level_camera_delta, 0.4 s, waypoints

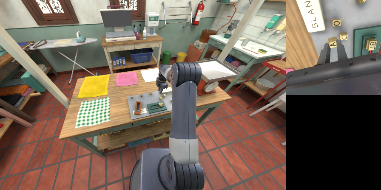R 155 607 597, 0 100 1, 38 1 -93, 19. Base. Camera 699, 0 74 67, 100 0 0

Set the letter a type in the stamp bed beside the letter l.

R475490418499512501492
